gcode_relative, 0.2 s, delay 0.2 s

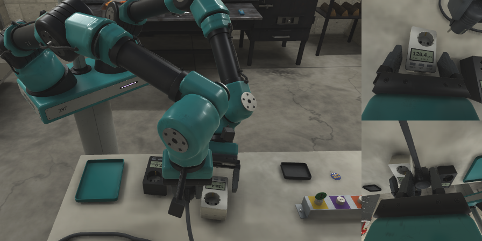R 813 -122 898, -11 9 -99, -64 -77 0, 35. L 807 -24 837, 58 -67 -47, -75 -66 0, 82. Camera 1129 -395 1381, -63 51 -59, 64 77 -1

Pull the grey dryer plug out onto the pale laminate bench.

T1 G91 G1 X-2.2 Y-5.2 Z-19.4 A0.2 B0.2 C0.7 S0.0
T2 G91 G1 X-14.3 Y16.5 Z30.0
